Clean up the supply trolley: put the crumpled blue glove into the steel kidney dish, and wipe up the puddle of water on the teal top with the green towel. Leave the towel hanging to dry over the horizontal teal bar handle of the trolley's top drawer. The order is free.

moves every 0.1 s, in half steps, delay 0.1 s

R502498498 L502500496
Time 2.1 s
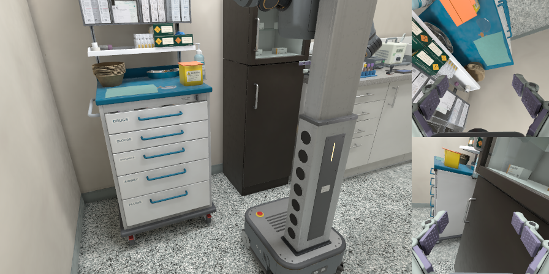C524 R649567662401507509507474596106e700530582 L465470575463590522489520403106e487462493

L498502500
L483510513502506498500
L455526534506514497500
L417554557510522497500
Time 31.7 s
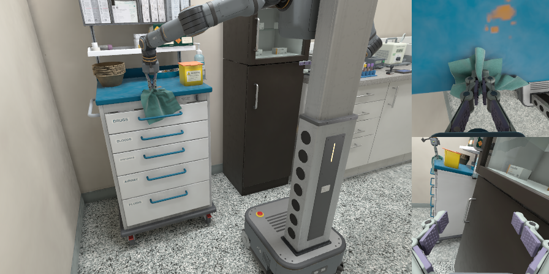C524 R649567662401507509507474596106e700530582 L430573568493597524597500526003e488497498

hold
hold
hold
L499502494494500501500
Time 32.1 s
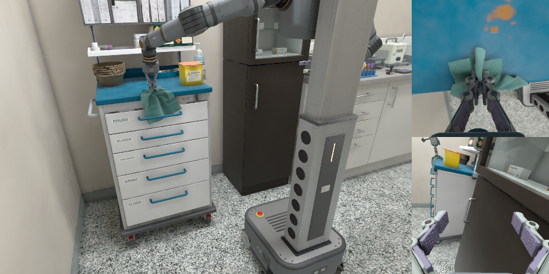C524 R649567662401507509507474596106e700530582 L430573568493597524597500526003e488497498

L497496494486498501500
L495486492476498502500
L493474491466496503500
L495466488462496505500
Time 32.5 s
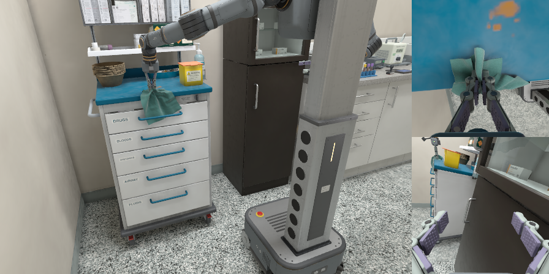C524 R649567662401507509507474596106e700530582 L429573567493598518596502526003e488500500

L500464482462494505500
L508472471468494507500
L515482461474494506500
L518490454480494506500
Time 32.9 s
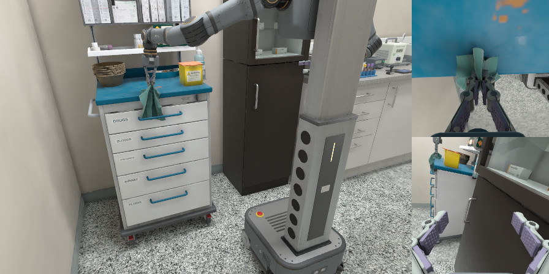C524 R649567662401507509507474596106e701530582 L429568565490599497595511528003e489506506

L518496452484494503500
L518498454486496503500
L519498458488496503500
hold
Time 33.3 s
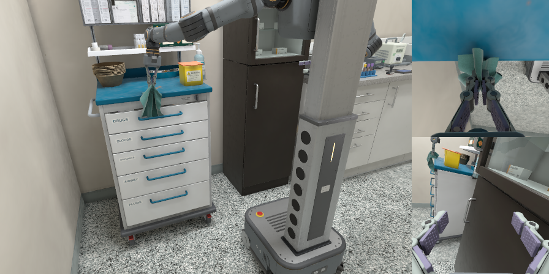C524 R649567662401507509507474596106e701530582 L431568558488598487594516529003e488502502

L509496483
hold
L504498496498500498500
L504498496
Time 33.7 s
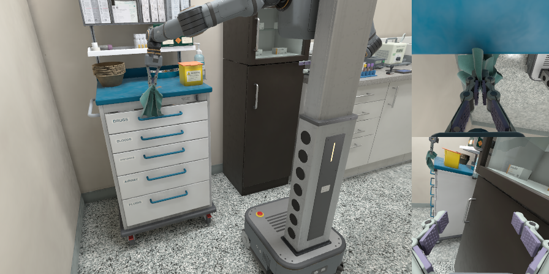C524 R649567662401507509507474596106e701530582 L432567555487598485594517530003e487498499

hold
hold
hold
hold
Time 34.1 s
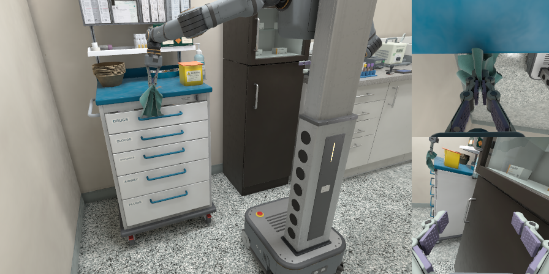C524 R648567662401507509507474596106e701530582 L432568555488598484594517530003e488499500

hold
L504494496
hold
hold
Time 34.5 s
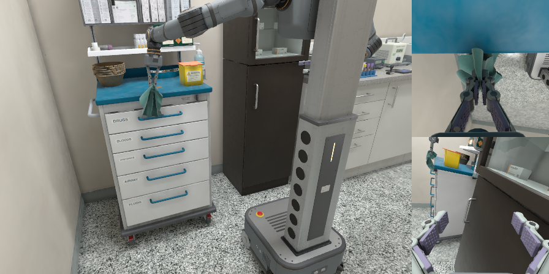C524 R649567662401507509507474596106e701530582 L433567555488598484594517530003e488498500

hold
hold
hold
hold
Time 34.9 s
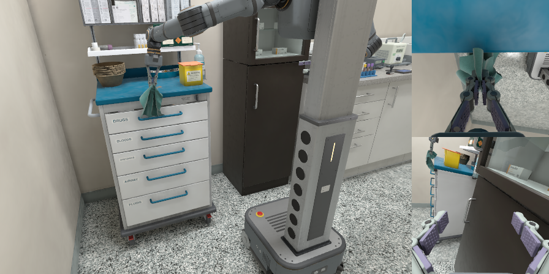C524 R649567662401507509507474596106e701530582 L433567555488598484594517530003e487497499

L504510498504500504500
L508522497506498505500
L510532497508498505500
L512534497508498505500
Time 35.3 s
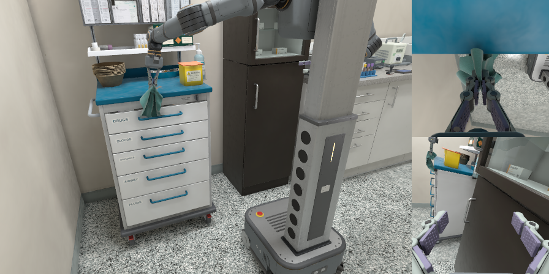C524 R649567662401507509507474596106e701530582 L433569555486598485594517530003e487496498

L510536499508498505500
L510536499509498507500
L510538499511500507500
L510538499511500507500
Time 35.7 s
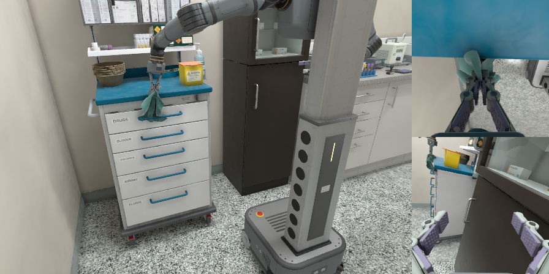C524 R649567662401507509507474596106e701530582 L434575555484598489593519532003e488495496

L510536499510500505500
L510534499508498505500
L508524499506498503500
hold
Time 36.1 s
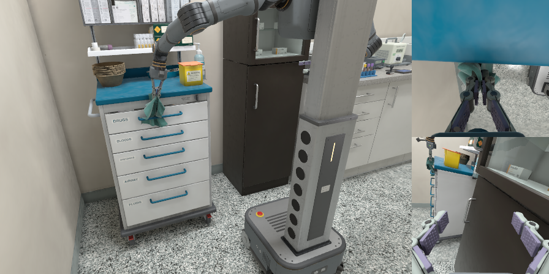C524 R649567662401507509507474596106e701530582 L435581555480598495592520533003e488495495

hold
hold
hold
hold
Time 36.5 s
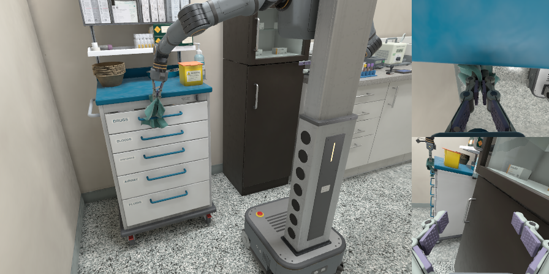C524 R649567662401507509507474596106e700530582 L436583555479598496592521534003e489496494

hold
hold
hold
hold
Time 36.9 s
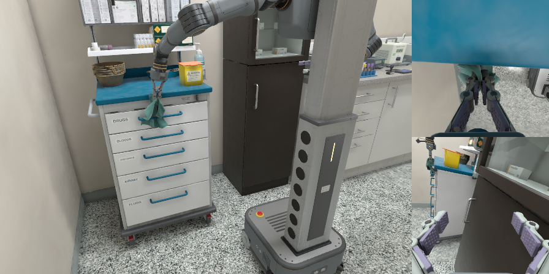C524 R649567662401507509507474596106e700530582 L436583555480598496592521534003e489496494

hold
hold
L504508496502500504500
L506520496506502505500
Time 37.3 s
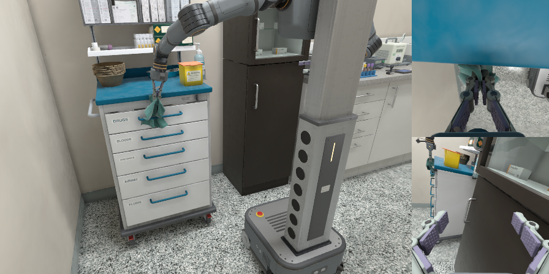C524 R649567662401507509507474596106e701530582 L436583555479598496592521534003e489496494

L506530496509502507500
L506534496511502507500
L507536493511500507500
L509534489509500507500
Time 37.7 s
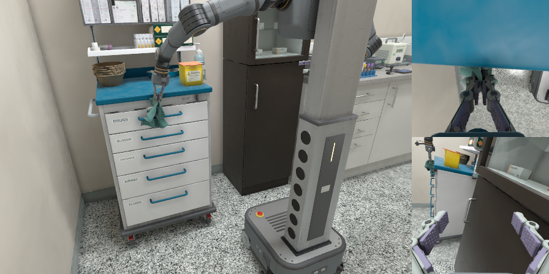C524 R649567662401507509507474596106e701530582 L436588555476597500591522534003e489497493

L512528481504500506500
L514522473
L515518467498500504500
L519518464
